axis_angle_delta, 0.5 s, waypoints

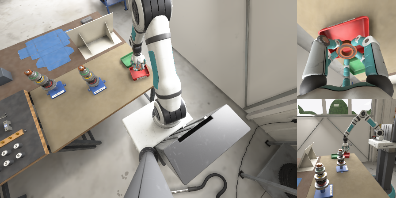R 551 -102 893, 0 0 -100, 99 14 0, 49, tips 0 -31 145, 31 -10 146, 19 28 145, -19 27 146, -31 -10 145. Base. Camera -8 155 1645, 32 -21 -92, -53 -85 0

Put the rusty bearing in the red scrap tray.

position: -0.5 -0.2 -1.9; rotation: -0.02 -0.02 1.00 12.1; gripper: 3.4; thumb: 0.0 3.6 -2.4; index: -4.7 1.6 -3.9; middle: -2.7 -4.3 -4.0; ring: 2.9 -4.2 -4.0; little: 4.6 1.8 -3.8
base: 0.0 0.0 0.0
